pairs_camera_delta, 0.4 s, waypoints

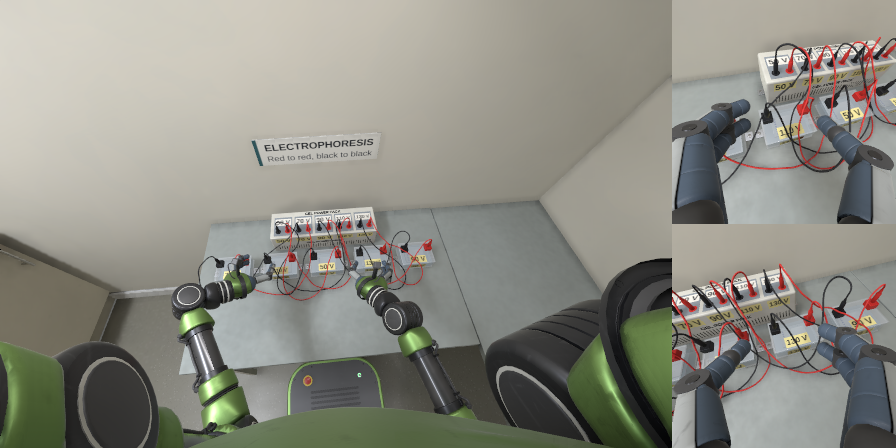R 111 136 820, 9 -38 92, 99 9 -6, 74, tips 0 -46 146, 12 45 147, -12 45 147. L -254 131 823, 21 -36 91, 97 21 -14, 74, tips 0 46 146, 12 -45 147, -12 -45 147. Base. Camera 1782, 0 -55 -84

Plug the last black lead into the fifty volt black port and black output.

R: position x=+0 y=+0 z=+0 grip=-1 thumb thumb_x=+0 thumb_y=+0 thumb_z=+0 index index_x=+0 index_y=+0 index_z=+0 middle middle_x=+0 middle_y=+0 middle_z=+0 | L: position x=+0 y=+0 z=+2 grip=+1 thumb thumb_x=+0 thumb_y=+1 thumb_z=+0 index index_x=+0 index_y=+0 index_z=+0 middle middle_x=+0 middle_y=+0 middle_z=+0
